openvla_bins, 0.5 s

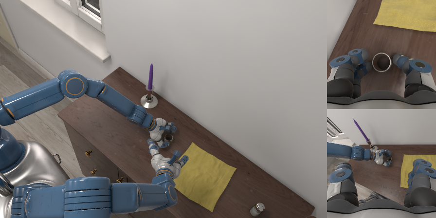R 13 161 1100, 8 -48 88, 83 51 21, 115, tips 0 -72 116, 15 70 117, -15 70 117. L 23 132 1429, 63 49 60, -29 87 -40, 44, tips 0 34 115, 15 -33 117, -15 -32 117. Camera 1286, 8 -56 -82

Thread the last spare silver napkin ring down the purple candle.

128 128 128 128 128 128 255 128 128 128 128 128 128 128 128 128 131 131 131 128 128 128 77 128 124 128 128 131 128 128 132 129
